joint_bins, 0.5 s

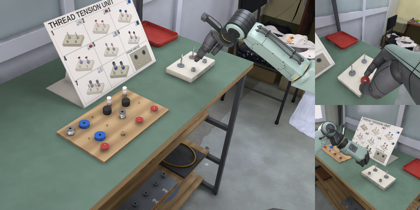R joints -17 -1 119 -35 -87 88, 578 30 122, 46 17 -87, 35 -94 0, 10, tips 19 34 149, 21 75 150, 8 53 86, -13 49 77. Torso joints 761. Camera 4 1029 721, 48 -64 -59, -77 -63 6

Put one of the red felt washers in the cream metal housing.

148 155 88 138 149 120 15 128 128 128 128 128 128 128 128 128 128 128 128 128
